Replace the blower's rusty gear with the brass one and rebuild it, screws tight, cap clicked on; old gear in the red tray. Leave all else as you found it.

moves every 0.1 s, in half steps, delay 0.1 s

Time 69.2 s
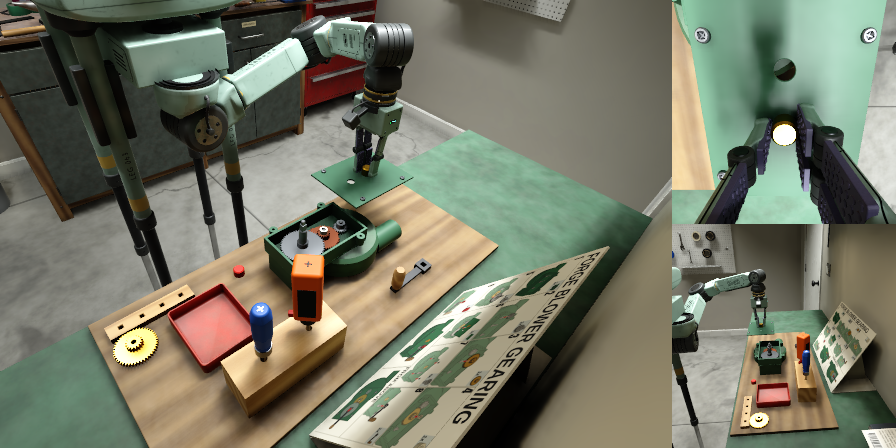C543 R526617423499600498432501574021e490580501

R545558570e468514537
R542564567500500500500e475528535
R536570556e484542530
R531570545e490542522
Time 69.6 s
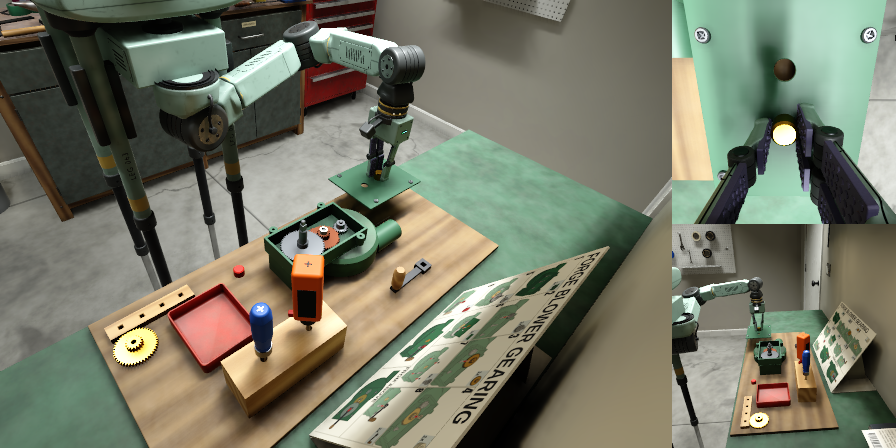C543 R535631438498600498432500573021e484585510

R520556531e493534517
R512540519498500501500e493524513
R504518507
R501504502
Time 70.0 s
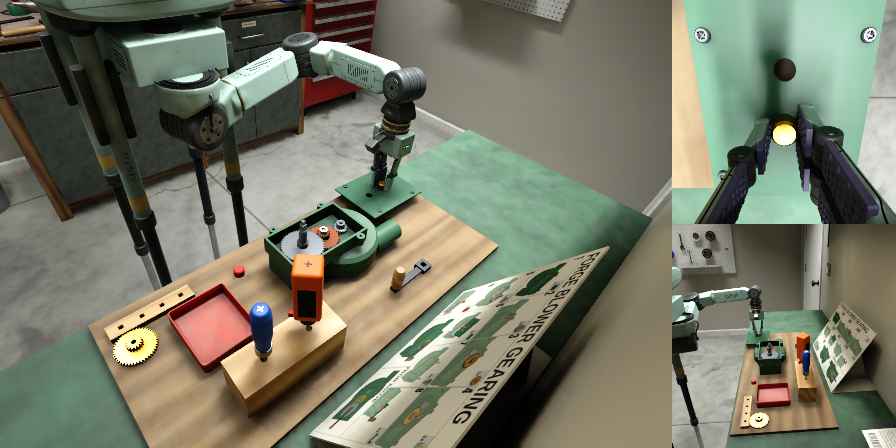C543 R539643444498600497432501573021e482593514

hold
hold
R501500502501500497500
R499506503
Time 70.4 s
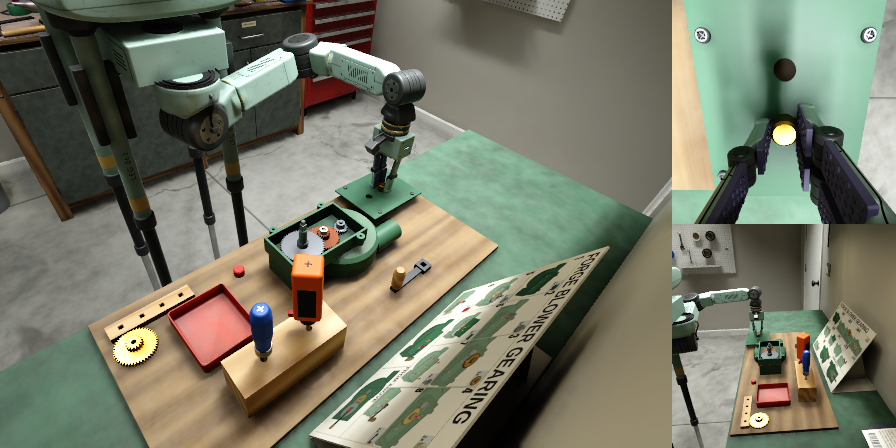C543 R539643444498600498432501573021e483593514

R498512501
R498514501500500500500
R500514500
R500512500
